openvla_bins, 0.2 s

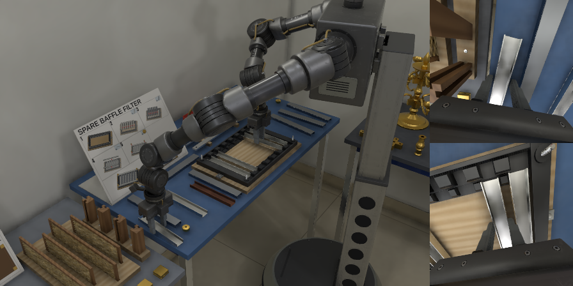R 188 -18 1975, 4 86 52, 62 -43 66, 29. L -191 280 1566, 1 84 54, 67 -41 62, 38. Base. Camera 1949, -1 -84 -54

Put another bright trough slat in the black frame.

128 130 129 131 125 131 0 128 129 128 128 128 128 88 128 128 128
